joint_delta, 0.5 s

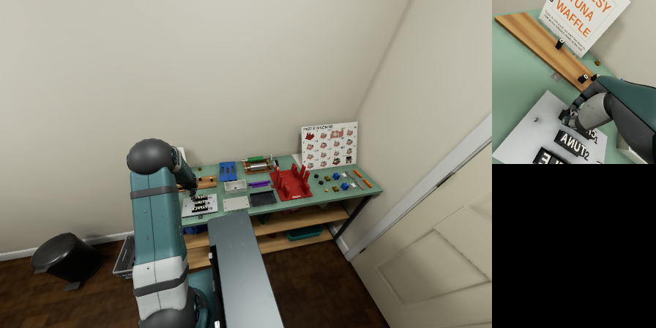R joints 92 41 109 4 4, 55 -541 43, 5 17 -98, -10 -98 -17, 4, tips 16 33 125, 15 61 126, 6 44 70. Torso joints 637. Base. Head -105 41. Camera -82 92 797, -20 -73 -66, -97 26 0

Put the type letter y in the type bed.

R501507495495499496t500505499i500496499m500499501
